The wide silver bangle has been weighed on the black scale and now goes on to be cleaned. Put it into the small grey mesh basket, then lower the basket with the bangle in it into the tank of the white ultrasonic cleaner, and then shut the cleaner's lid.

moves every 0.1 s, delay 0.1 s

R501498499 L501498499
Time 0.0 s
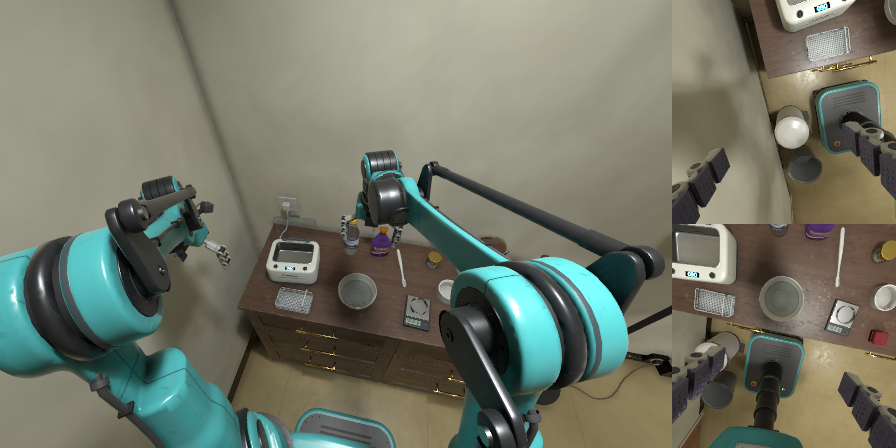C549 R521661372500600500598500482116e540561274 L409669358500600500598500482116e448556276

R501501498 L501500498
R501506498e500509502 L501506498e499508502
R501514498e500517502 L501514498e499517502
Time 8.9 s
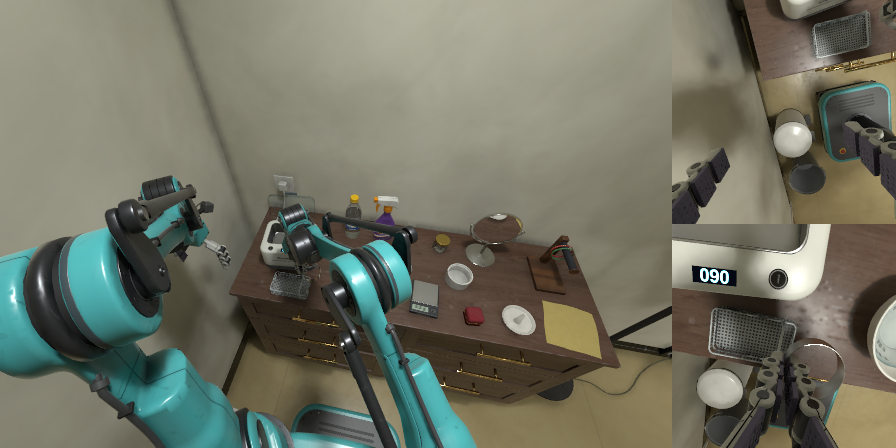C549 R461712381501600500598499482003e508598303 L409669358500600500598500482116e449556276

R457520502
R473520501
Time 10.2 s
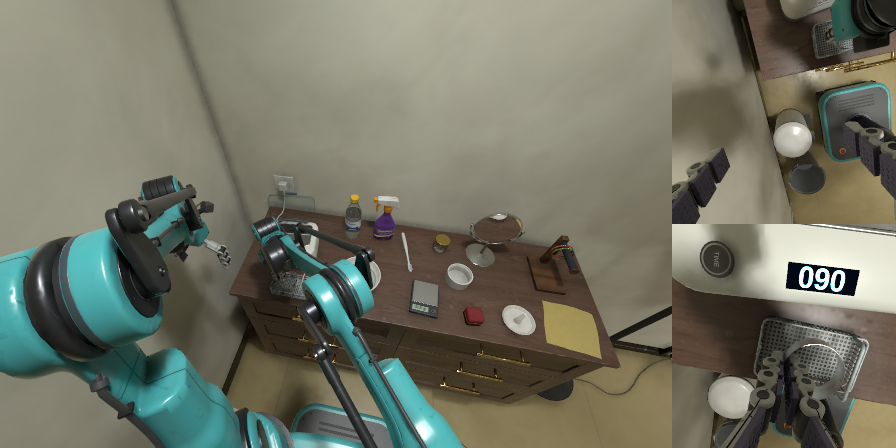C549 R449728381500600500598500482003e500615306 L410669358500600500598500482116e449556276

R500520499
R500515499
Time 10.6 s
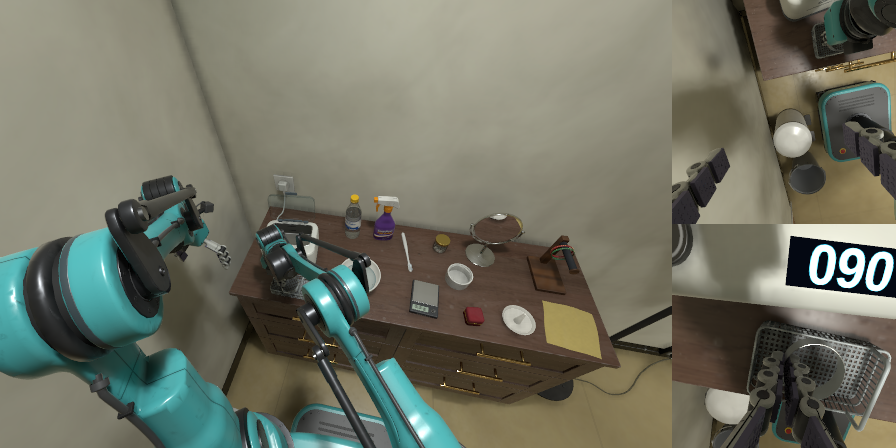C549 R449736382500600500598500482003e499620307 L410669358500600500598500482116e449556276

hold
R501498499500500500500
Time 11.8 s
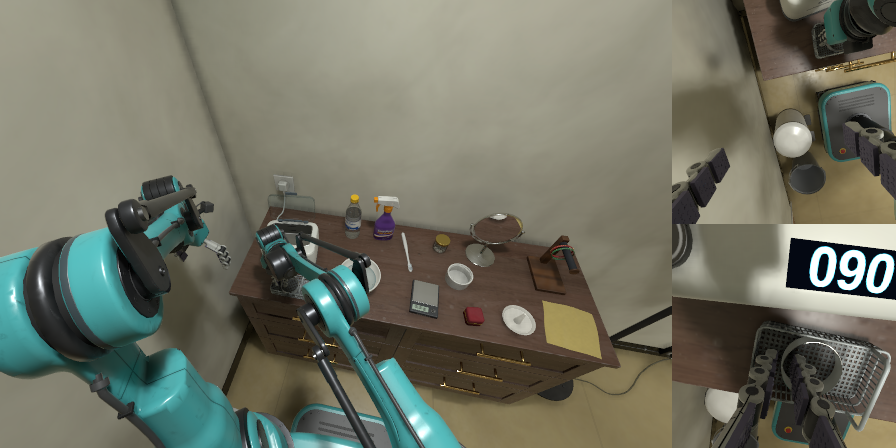C549 R449730382500600500598500482016e500618307 L410669358500600500598500482116e449556276

R505442498
R512436496
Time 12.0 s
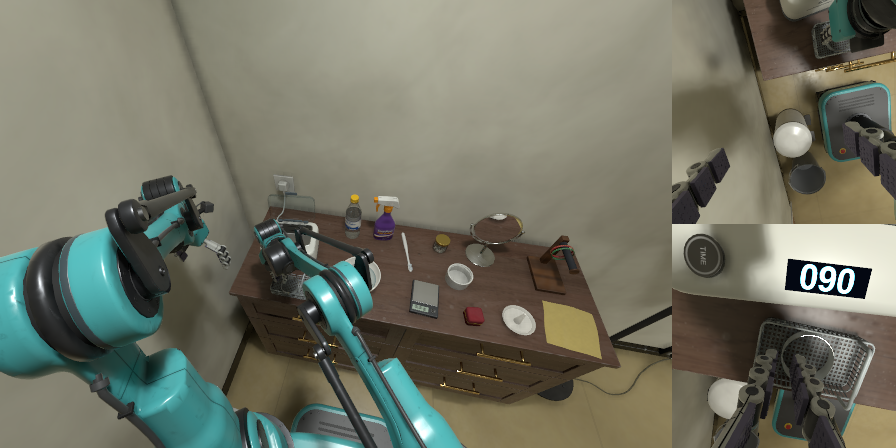C549 R450721381500600500598500482016e501611305 L410669358500600500598500482116e449556276

R523437495 L506500500500500500460
R535442492 L515504503500500500460
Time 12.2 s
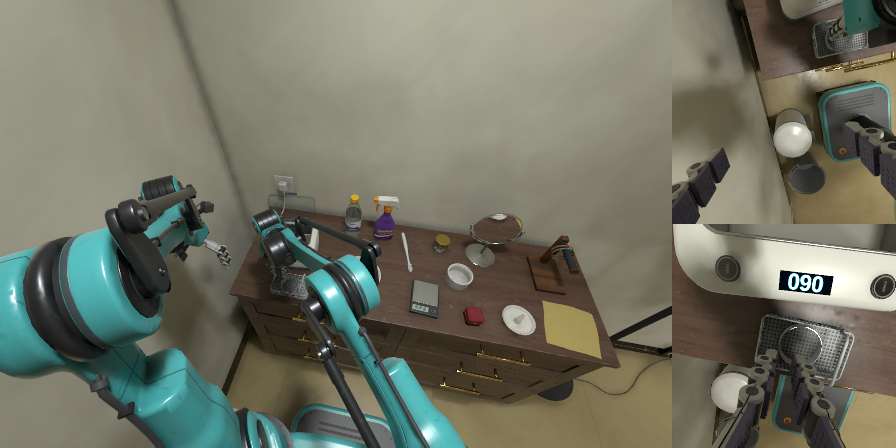C549 R452712381500600500598500482016e504602303 L410670358500600500598500482116e449556276

R545449490 L529510508500500500460
R553456489 L543516513500500500460
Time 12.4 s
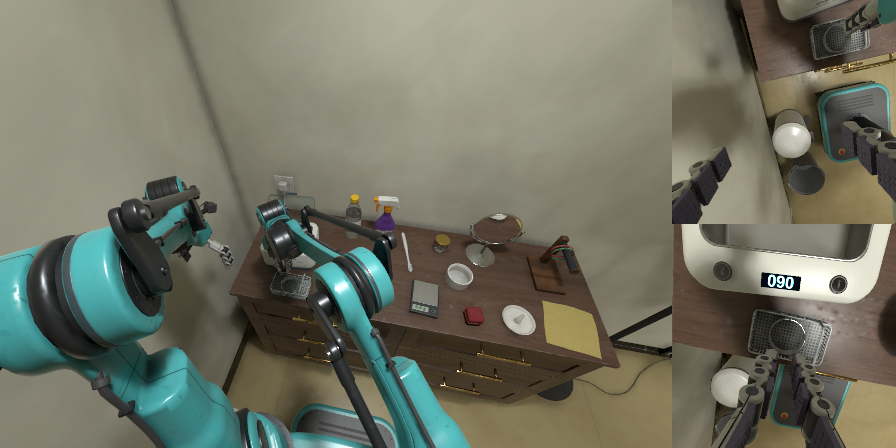C549 R461701379500600500598500482016e509593300 L415672360500600500598500482083e449556277

R558463488500500500540 L554520516501500500460
R561469487500500500540 L560523518501500500460
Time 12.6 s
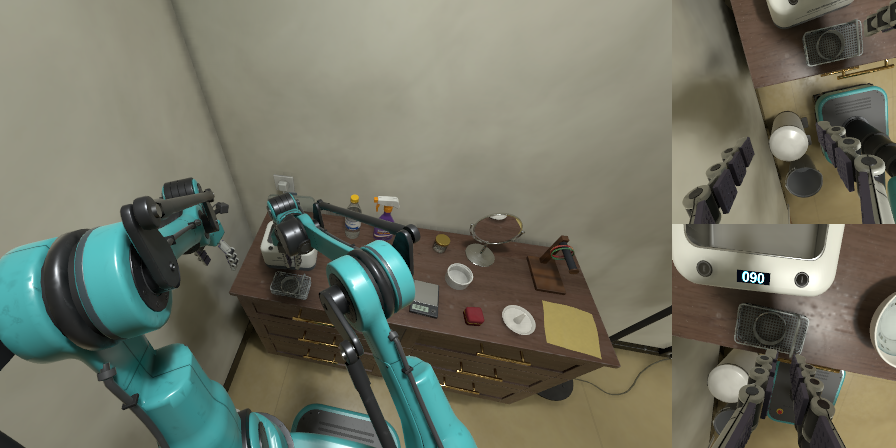C549 R469697378499600500598501482016e514586297 L422675363500600500598500482059e450557280

R563476486500500499540 L562525518501500500471
R565482486500500499540 L563526518
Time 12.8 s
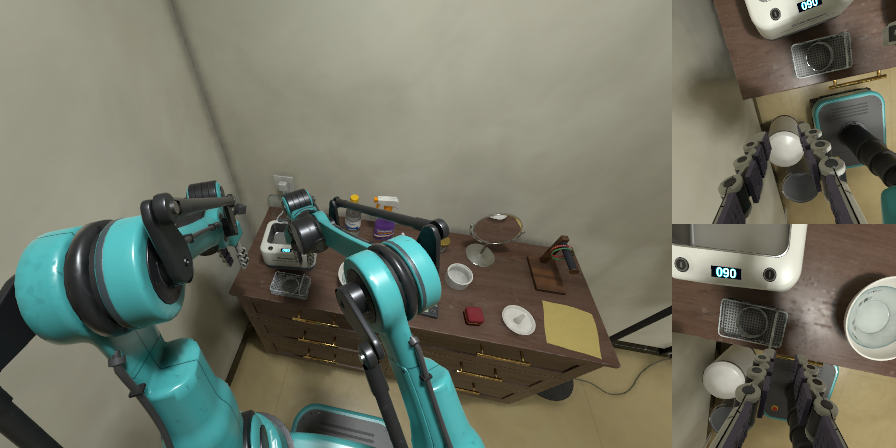C549 R482692376499600500598501482054e519579294 L435681367500600500598500482030e452558284

R565487486 L562528518
R564489487 L561531518
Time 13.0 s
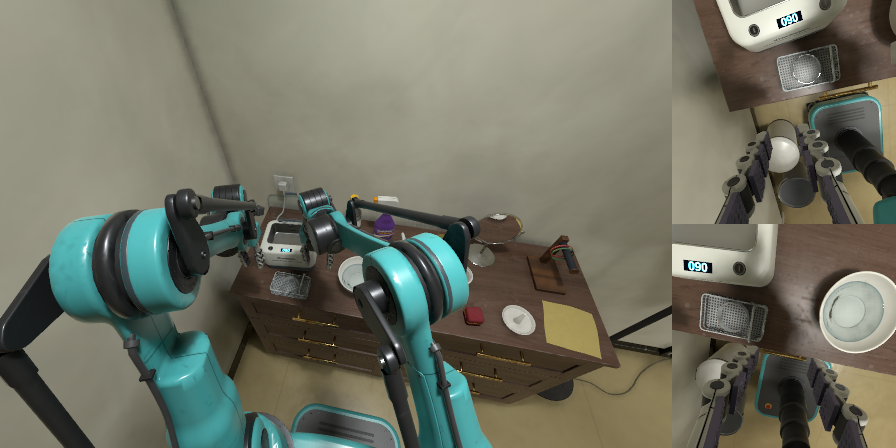C549 R490690374500600501598501482059e525575291 L443684370499600500598501482030e455560289

R556491488 L557536517
R544493490 L554541516
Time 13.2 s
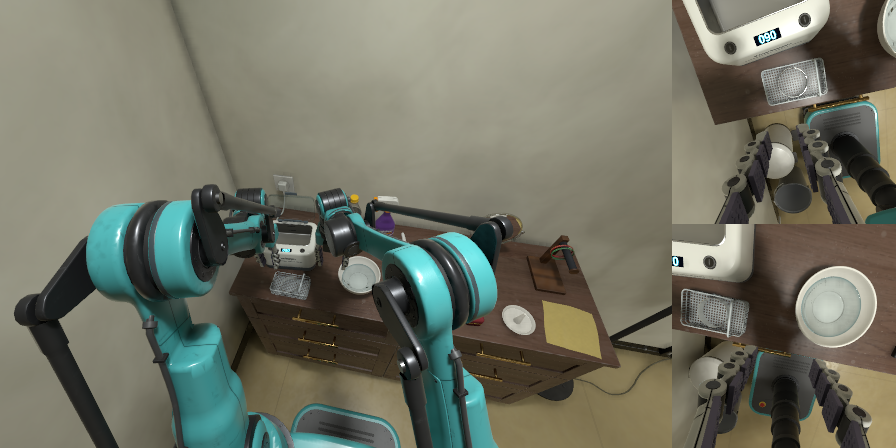C549 R502688372499600500598501482061e529572289 L454692374499600500598501482030e457563295

R529495493 L546546513
R515497496 L538551511
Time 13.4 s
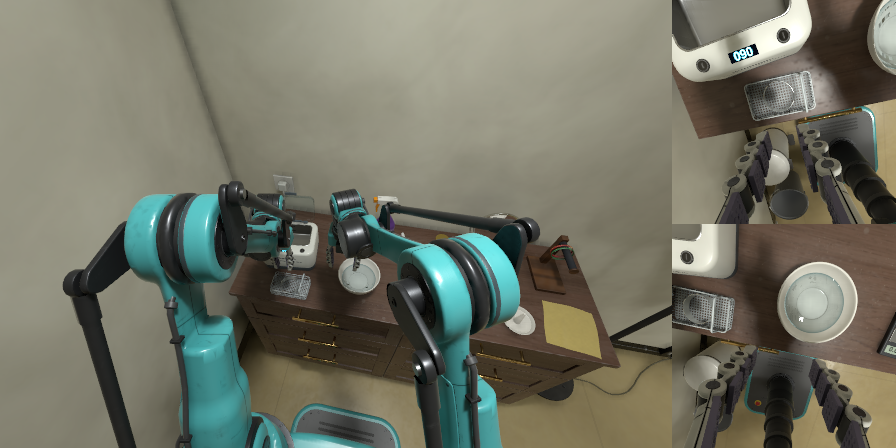C549 R506688371499600500598501482061e531570287 L461699376499600500598501482030e460568302

L526549507
L515541504
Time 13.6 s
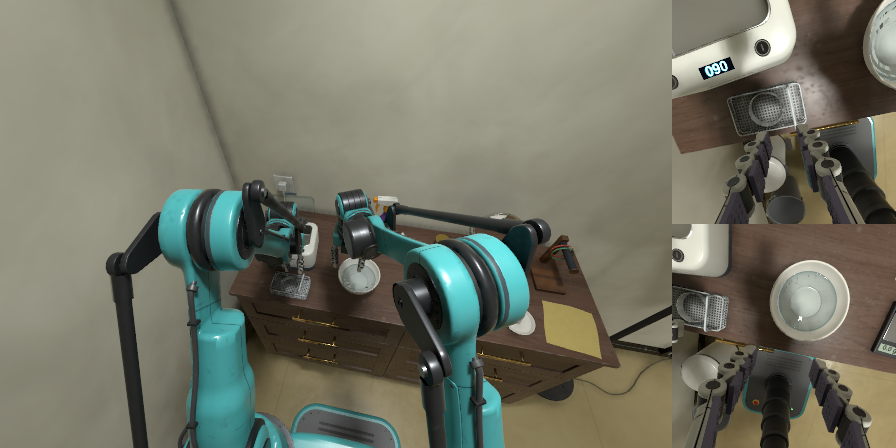C549 R507688371500600500598500482061e532570287 L466708378500600500598501482030e462573309

L507527500
L503513499
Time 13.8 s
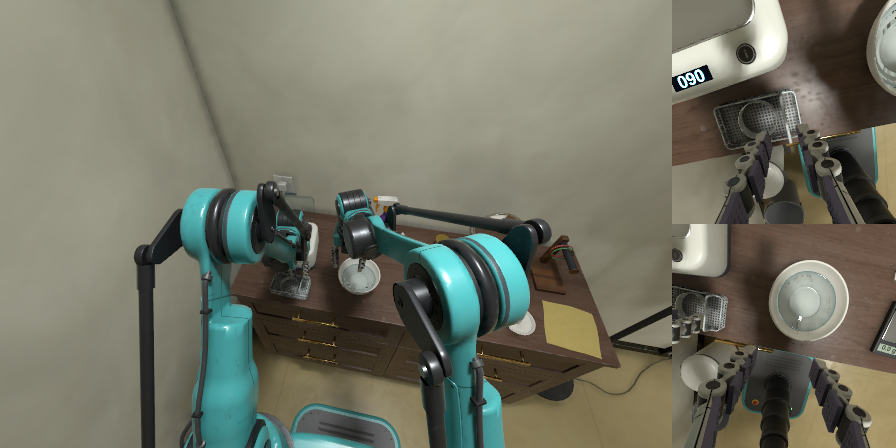C549 R507688371500600500598500482061e532570287 L467714378500600500598500482030e463577313

L501503498500500500500
L501499499
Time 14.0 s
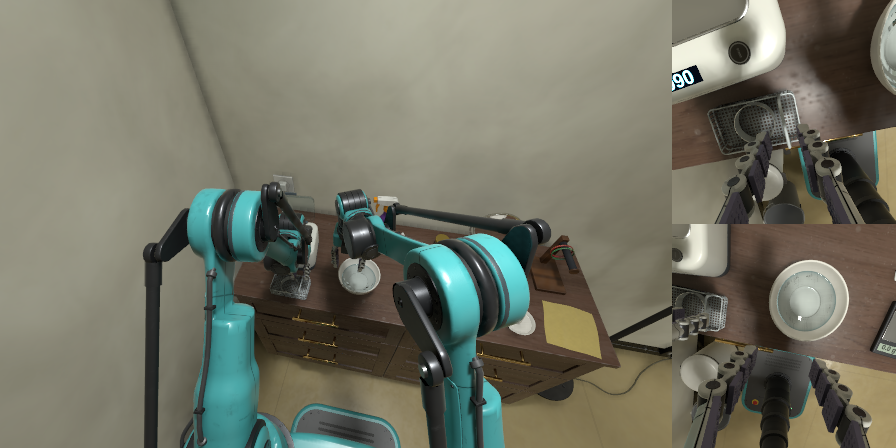C549 R507688371500600500598500482061e532570287 L468715378500600500598500482030e464578314

hold
hold
hold
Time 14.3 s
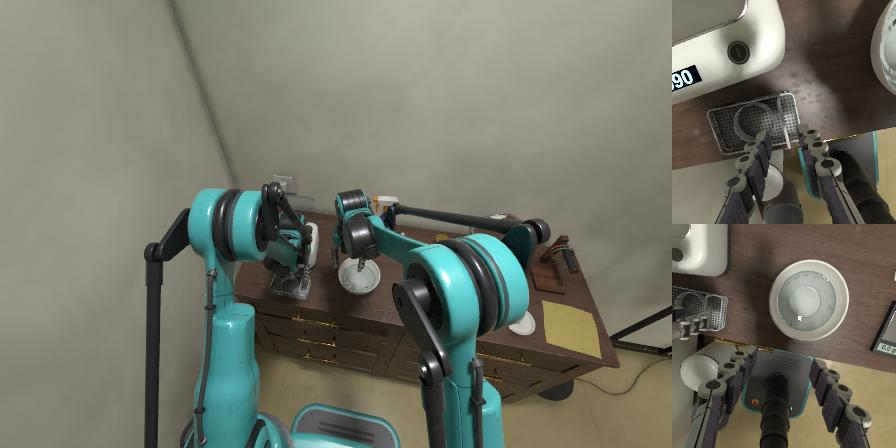C549 R507688371500600500598500482061e532570287 L468715378500600500598500482030e464578315

hold
L501496498
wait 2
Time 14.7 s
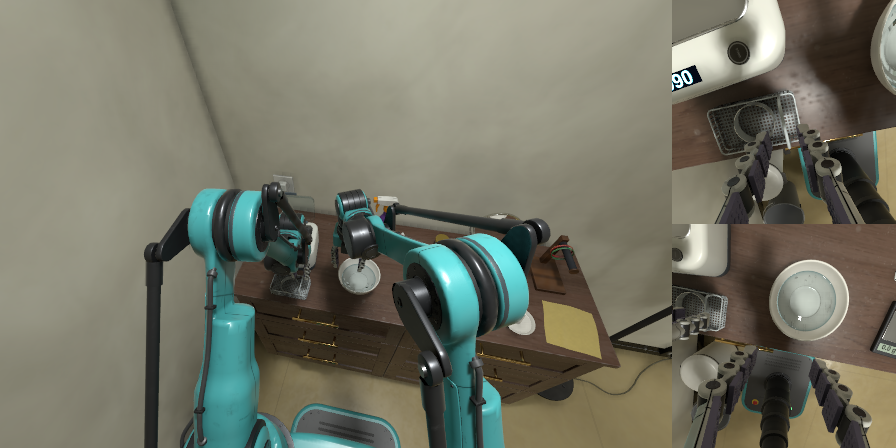C549 R507688371500600500598500482061e532570287 L468715378500600500598500482030e464578314

hold
hold
